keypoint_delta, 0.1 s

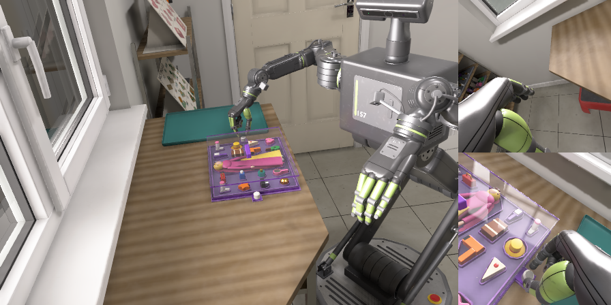R -24 723 1421, 8 96 -25, -95 0 -32, 6, tips 15 31 124, 16 62 125, 7 43 73, -10 41 63, -21 39 57. L 243 519 671, 0 100 0, 82 0 57, 96, tips 15 12 123, 21 -106 124, 4 -106 125, -13 -107 122, -28 -104 102. Base. Camera 762, -5 49 87, 99 11 0

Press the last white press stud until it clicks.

R500500500508500504490500497t500494500i499506500m500500501r500500501l500500502 L500500500 B500500500
